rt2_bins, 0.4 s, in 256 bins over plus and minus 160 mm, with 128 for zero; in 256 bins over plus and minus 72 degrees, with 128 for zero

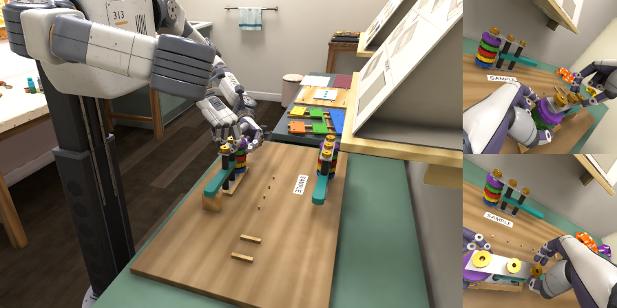R 373 14 161, 0 0 -100, 95 -31 0, 32, tips 18 23 124, 24 69 126, 6 69 125, -10 41 60, -22 40 53. L 374 122 103, -23 -91 -34, -97 24 0, 32, tips 15 -14 124, 16 -77 126, 6 -45 63, -10 -43 56, -22 -42 51. Base. Camera 687 -747 567, -32 83 -46, 93 36 -1

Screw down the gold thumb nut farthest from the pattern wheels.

0 128 128 128 128 128 166 176 127 129 128 128 127 128 128 128 128 128 128 132 128 128 129 128 128 128 128 128 128 209 128 128 128 128 128 128 128 128 128 128 128 128 128 128 128 128 128 128
